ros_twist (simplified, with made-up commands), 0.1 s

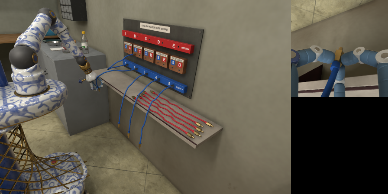R 497 193 731, 36 -16 -92, 75 63 19, 11, tips 0 -16 131, 10 6 130, -11 7 131. Base. Camera 7 -992 1314, 56 69 -46, 79 -61 4

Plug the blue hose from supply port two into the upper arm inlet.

twist: {linear: {x: 0.035, y: 0.077, z: 0.154}, angular: {x: 0.49, y: -0.32, z: -0.39}}
gripper: {position: 0.000}
thumb: {thumb_x: 0.000, thumb_y: 0.000, thumb_z: 0.000}
index: {index_x: 0.000, index_y: 0.000, index_z: 0.000}
middle: {middle_x: 0.000, middle_y: 0.000, middle_z: 0.000}
cmd_vel: {linear: {x: 0.000, y: 0.000}, angular: {z: 0.00}}
